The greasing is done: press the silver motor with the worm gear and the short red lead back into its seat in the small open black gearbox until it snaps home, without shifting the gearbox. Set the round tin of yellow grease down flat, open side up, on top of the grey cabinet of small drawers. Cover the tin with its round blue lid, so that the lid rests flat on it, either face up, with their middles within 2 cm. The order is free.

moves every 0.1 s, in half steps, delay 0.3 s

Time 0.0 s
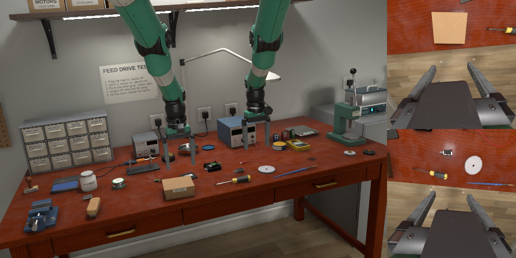C517 R557611543499600500596501530080e559507499 L485612509500600500595500530080e478501473

hold
R490504512510496502500e497522481 L502504504502502499500
R475510529522492504495e494544451 L501508506502504499500
R451520515528482506500e487564421 L501512506504508500500
R429530481524474507495e483570405 L500514509509512500500e496522480
R415536439518464509500e483566391 L501514511512518498500e498516483
R412540406512460510495 L501514511514520497500e493524474
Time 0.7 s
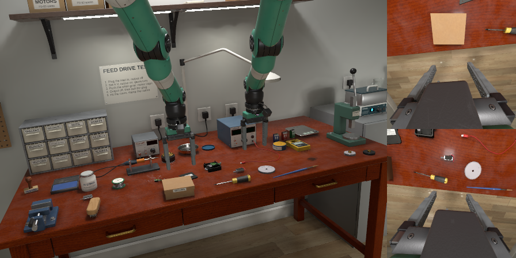C517 R556612545499600506595500532076e559510496 L485612510500600500596500529080e477504471

R417540381506456508500 L501514511515522499500e494530467
R426538369502456508496 L501514511516520501500e495530469
R439534360498456508500 L501512511516520501500e495530464
R451530356495456507496 L502508508514520501500e493532461
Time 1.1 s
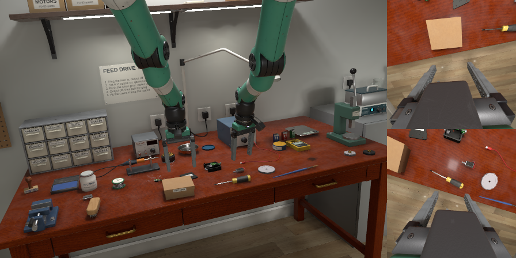C517 R540619535491598517585499553066e555522478 L485615512502600508598497518080e476509466

R462524355497456506500 L501506506514522501500e492534455
R471518359500458509495 L501502506514522501500
R479510371503458510500 L499500503516520501500
R486504380507460512497 L499496503516520501500
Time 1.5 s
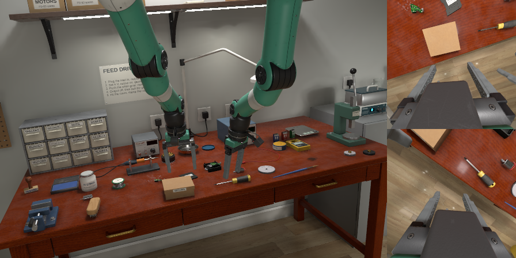C517 R528625509483598513567502574058e556528458 L486617514503599517600496504080e475514460

R492498391508462511500 L499496498515520503500
R501494400510466510500 L499494498515518503500
R503492419507470510500 L500492496513516502500
R505492441506478506500 L499492498510512502500
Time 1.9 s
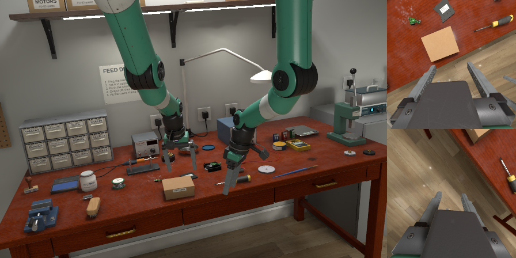C517 R524626489475596510548503588050e563530441 L485617514505597524600497492080e473520451

R503496467503486505500
R503498485501494502497 L500498500
R500500496500498500497
R499500498500500500497
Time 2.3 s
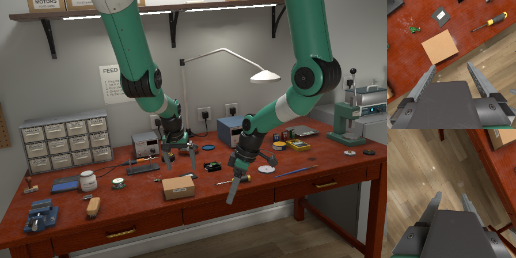C517 R524625472468594510529500596050e572527430 L485615514507595532598499481080e471524444

hold
hold
hold
hold
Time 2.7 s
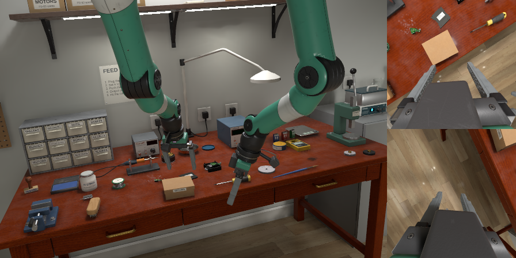C517 R524625471467594510528500596047e574527429 L485615513507594532598500481080e471524443

B503495504
B507488511
B513480519
B518472526
B522465532
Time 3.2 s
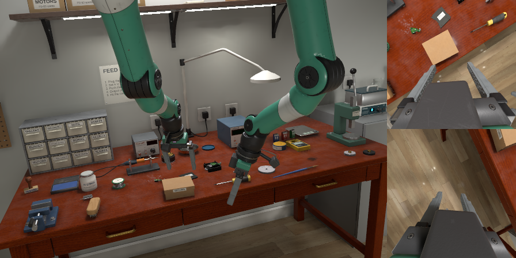C517 R525625472467594509527500596047e574527430 L485615514506594532598500481080e472524444

B526459538
B530454543
B534450547
B537446551
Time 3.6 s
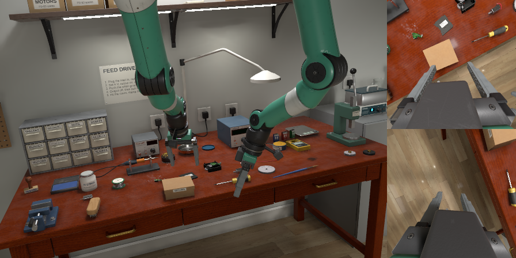C517 R531625484467594507519500598047e583527444 L488615523504594533599499490080e479524451

B538444553
B539443555
B539443555
B539443554
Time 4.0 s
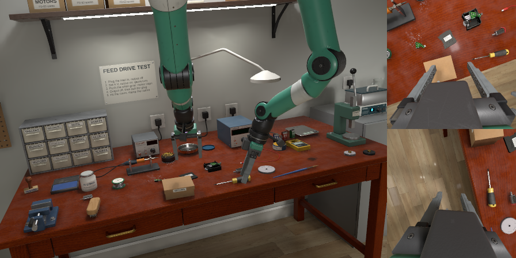C517 R539625508466594502505500600047e595527474 L491615540499594533600499504080e492524466

B537444552
B535447549
B532452546
B529457541
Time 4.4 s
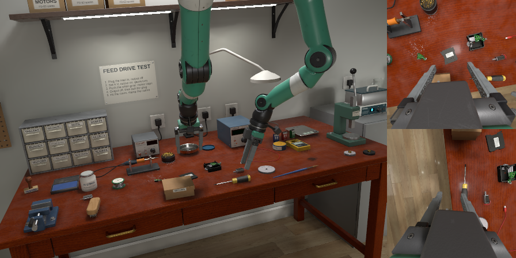C517 R544625535466594496488500599047e605527511 L491615559494594532598499520080e504524486

B525462536
B520468530
B516476523
B511483516
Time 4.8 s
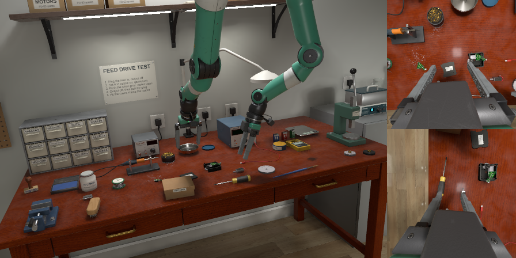C517 R545625557467594492475500597047e608527543 L489615574490594531594499533080e512524505

B506491508
hold
hold
hold
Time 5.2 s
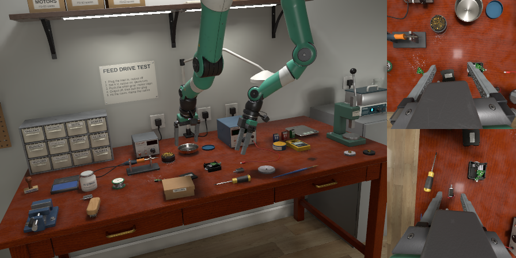C517 R544625568467594490469500595047e608527560 L487615581488594531592500539080e515524515

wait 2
R500504500 L500504500
R500518500e500518500 L500518500e500518500
R500536500e500536500 L500536500e500536500
R500550500e498550501 L500552500e499548503
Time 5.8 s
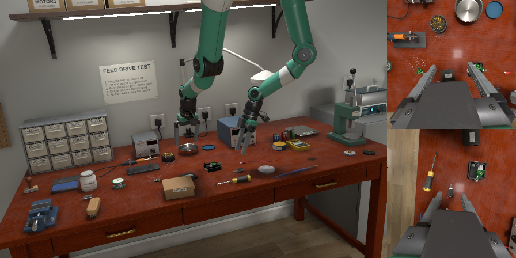C517 R544625568467594490469500595047e608527561 L487615581487594530592500539080e515524515

R500556500e496552500 L500556500e498548505
R500554500e496550502 L500554500e498548505
R500546500e502548499 L500544500e501550497
R500528500e508536498 L500528500e502542492
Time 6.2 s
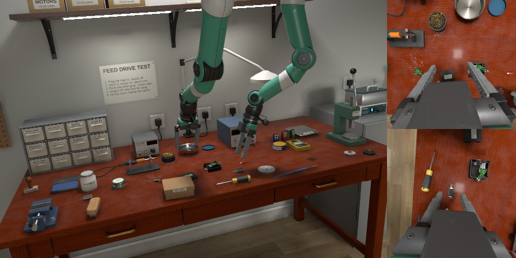C517 R544631568468594490469500595047e608532561 L487621581488594530592500539080e515529516

hold
hold
hold
hold
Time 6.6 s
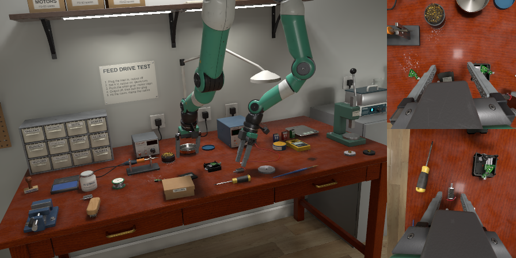C517 R544639568467594490469500595047e608541561 L487629581487594530592500539080e515538516

R500500500
hold
R492510498
R482524491500498500496
R480534492
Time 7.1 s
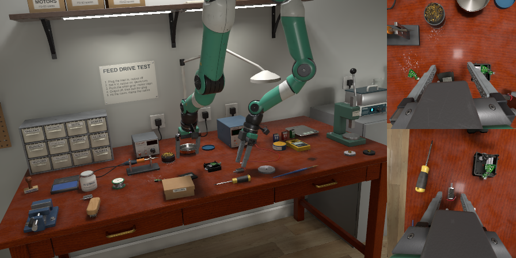C517 R544639568467594490469500595047e608541561 L487629581487594530592500539080e515539515

R488534495
R497526499500500500496
hold
R500504500500500500496
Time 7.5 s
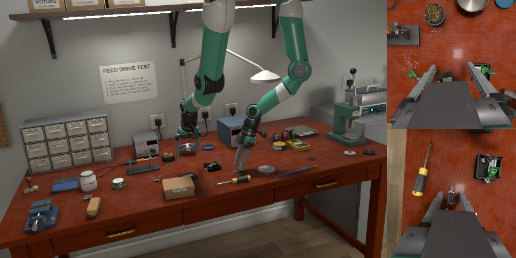C517 R541644567468594489468500595043e604542563 L487629582487594530592500539080e515539515

hold
R502500499500500500496
hold
R500500500500500500496
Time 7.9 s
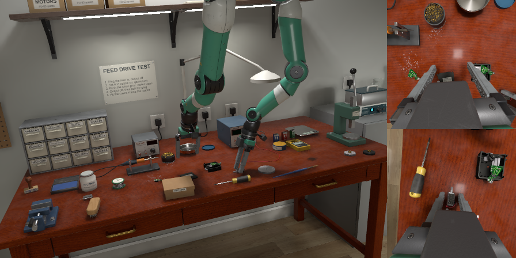C517 R541646567467594489468500595035e601543564 L487629581487594530592500539080e515539515

hold
R500500500500500500496
hold
R500500500500500500496
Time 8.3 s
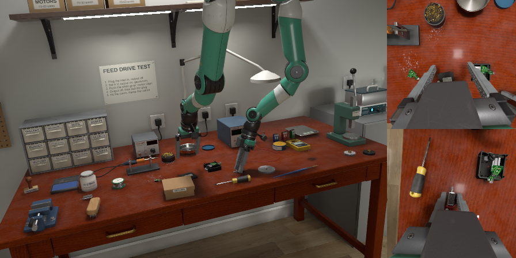C517 R541646567467594489468500595027e601543564 L487629581487594530592500539080e515539515

hold
R500500500500500500496
hold
R500500500500500500496
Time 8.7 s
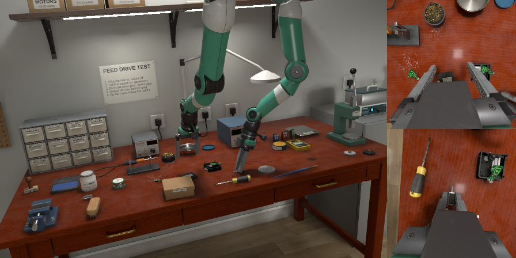C517 R541646567467594489468500595019e601543564 L487629582487594530592500539080e515539515

hold
R500500500500500500505
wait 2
R498482501
R493462504
R473452512
R449456523500502500500
R422472532
R410486539500502500500
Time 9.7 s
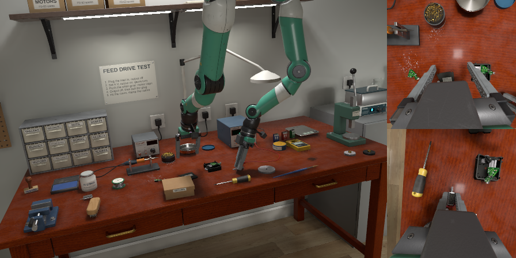C517 R540642567468594489468500595019e603542564 L487629581488594530592500539080e515539515

R408498540
R412502540500502500500
R432512529
R456520519500502500500
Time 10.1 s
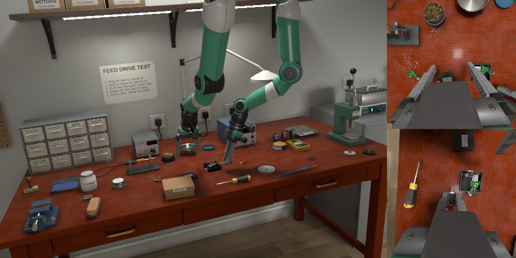C517 R529637572467594489469500595019e596544565 L487629581487594530592500539080e515539515

R480518509
hold
hold
hold
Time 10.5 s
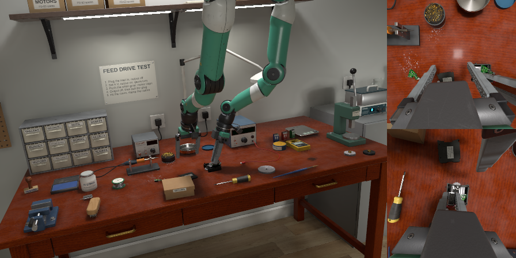C517 R515640579467594490470500595019e582544570 L487629582487594530592500539080e515539515

R500506500
R500512500502502499500
R500518500
R500516500
R500512500
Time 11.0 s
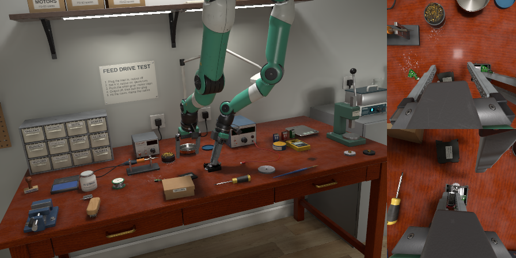C517 R515640579467594490470500596019e580544570 L487629581487594530592500539080e515539515

hold
hold
hold
R500500500
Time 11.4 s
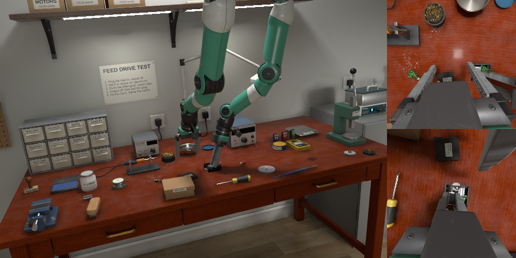C517 R515643579468594491471500596019e577543571 L487629582487594530592500539080e515538515

hold
hold
hold
R500500500500500500510
R500500500500500500506
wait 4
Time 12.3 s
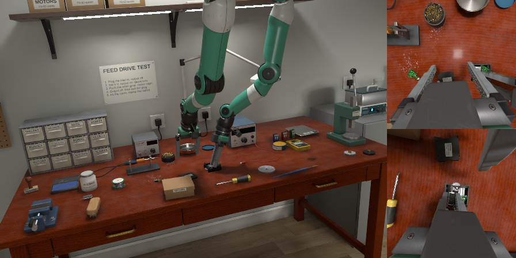C517 R515643579468594491471499596025e577543571 L487629582487594530592500539080e515539515

R502498499
R503496501
R505496502
R509498504
R509500500
R507502496
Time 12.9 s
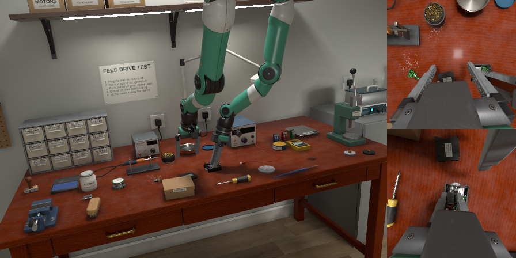C517 R515643579468594491471500596025e578543571 L487629581487594530592500539080e515539515

R503502494
R502500495
hold
hold
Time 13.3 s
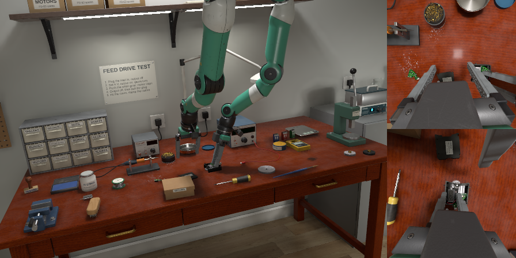C517 R517643579468594491471500596025e579543570 L487629582487594530592500539080e515539515

hold
R498494501
R496490502
R494490501497502499500
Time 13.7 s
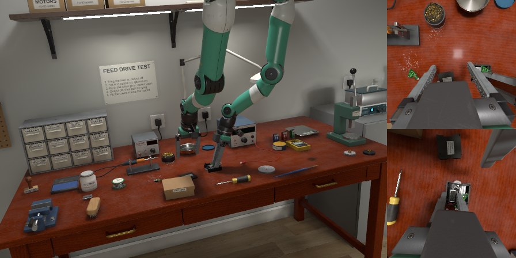C517 R517643578468594491471499596025e580544570 L487629582487594530592500539080e515539515

R494496501497504499500
R494498501
R497500499500502500500
hold
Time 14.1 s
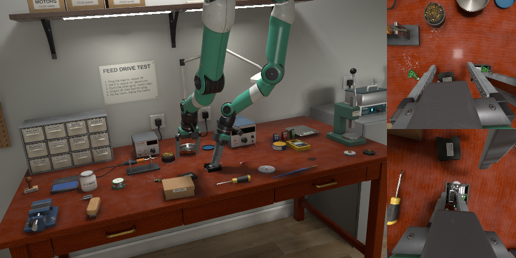C517 R516642578468594490471500596025e580544570 L487629581487594530592500539080e515539515

R500500500500500500475
hold
hold
hold
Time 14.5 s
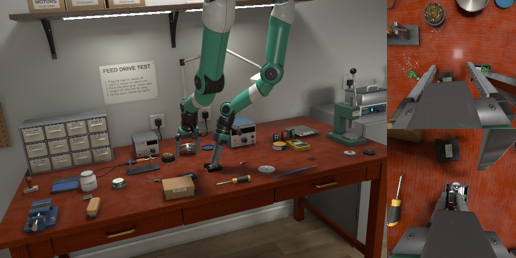C517 R516641578468594490473501596025e580544570 L487629581487594530592500539080e515539515

hold
hold
hold
R500502500
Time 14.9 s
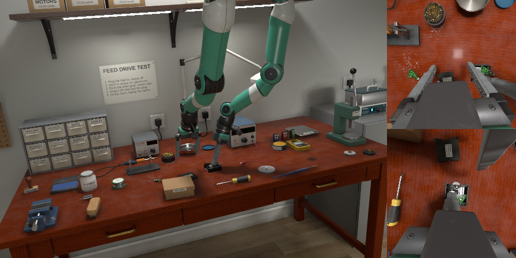C517 R516641578468594490473501596000e580544570 L487629581487594530592500539080e515539515

R498504501
R498508501
R500508500
R503510501
R503510501
R502508504
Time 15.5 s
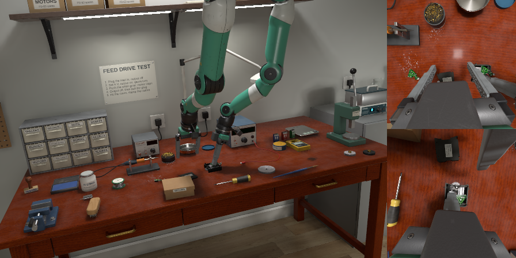C517 R515642579468594490473501596000e579543570 L487629581487594530592500539080e515539515

R502510504
hold
hold
hold
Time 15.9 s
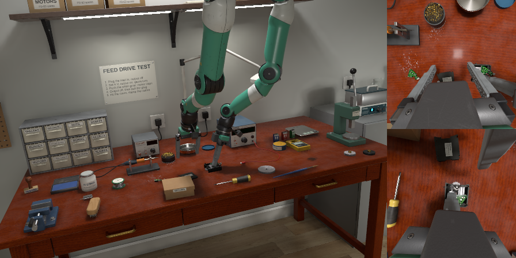C517 R516643579468594490473501596000e578543571 L487629581487594530592500539080e515538515

R504512500
R506516499
R508516498
R508518498
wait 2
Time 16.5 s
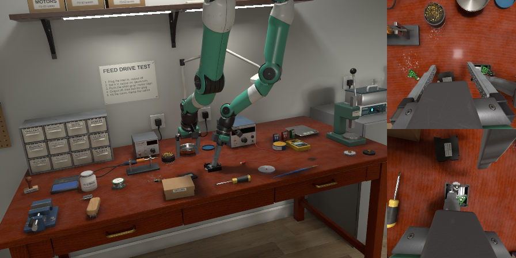C517 R515643579467594490473501596000e578543571 L487629581487594530592500539080e515538515

hold
R506496499
R503476501501502497510
R504466512502508499507
R504466525501514502510 L496500497503502501500
R517478545502524504500 L494500497
R526486561500536504520 L491500496504502500500
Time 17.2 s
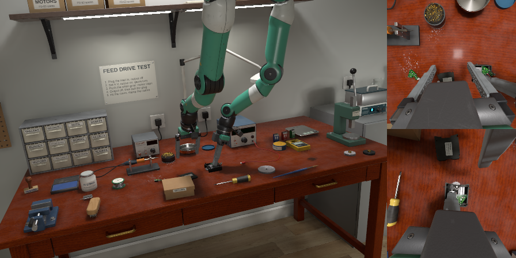C517 R516642579468594490473501596003e580544570 L487630582488594530592500539080e515539515

R535488574500544504500 L489500497505504502500
R544488579501550506511 L487500498507504501500
R550486578503550505500 L486500496508504502500
R556486575503552505510 L486498496506504503500
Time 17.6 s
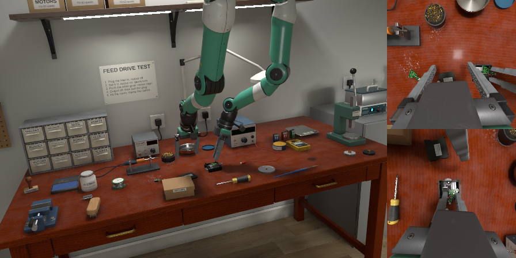C517 R518637586465594495487500599024e586544568 L486629581488594532592499538080e515539514

R558484571503552505500 L486498496506504503500
R563484568506552506511 L486498496506502503500
R565482563506550506500 L486498496506502503500
R568480556506550506511 L486498494506502503500
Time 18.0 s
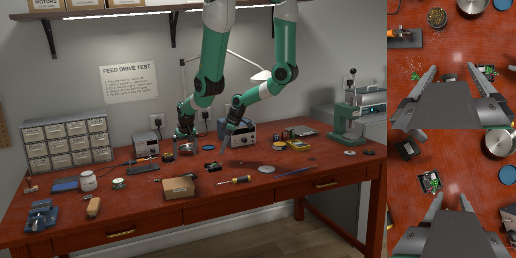C517 R527634600462592507518500598045e592544565 L484629580488592537593498536080e515540512

R571478553503550505500 L485498497506504503500
R573478547503552505509 L486498494506502503500
R572478541505550504500 L486496494506502503500
R566478535505544504504 L487496493506502503500
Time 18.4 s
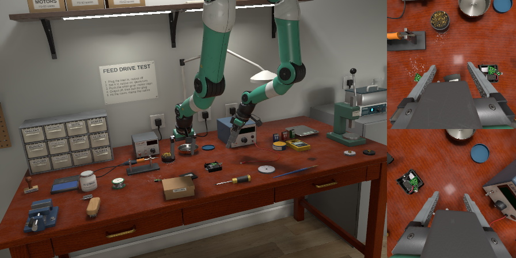C517 R539631611463590521548499588067e596543558 L482629580487590541594499534080e515540510

R553482524505534504500 L489498497505502504500
R538486516504524503500 L492498498
R521492509503514501500
hold
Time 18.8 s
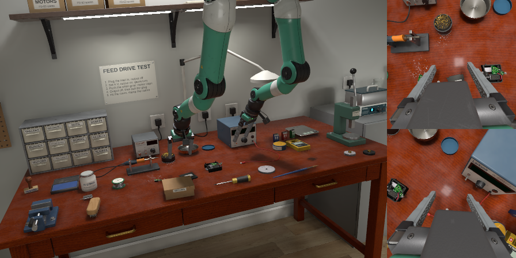C517 R552627618468589533572500569080e597542551 L479628579486588544595499532080e515541507

R503500501
hold
hold
B501500497
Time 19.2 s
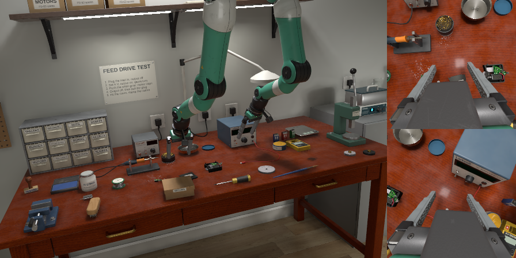C517 R557625620471588538579500561080e597541548 L478628578485588546595500532080e515541507

B504500489
B509499477
B513498464
L499500503 B517498453
